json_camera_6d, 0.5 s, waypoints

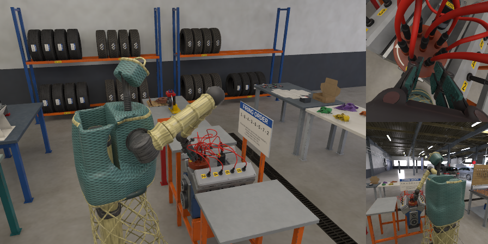R 82 274 2066, 41 74 54, 51 31 -80, 28. Base. Camera 1128, -1 -93 -37
{"arm": {"position": [0.082, 0.274, 2.066], "rotation": [0.757, -0.603, 0.253, 0.512, 0.306, -0.803], "gripper": 0.028}, "base": [0.000, 0.000, 0.000]}

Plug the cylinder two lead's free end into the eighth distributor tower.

{"arm": {"position": [0.010, 0.127, 1.955], "rotation": [0.758, -0.600, 0.256, 0.513, 0.306, -0.802], "gripper": 0.028}, "base": [0.000, 0.000, 0.000]}
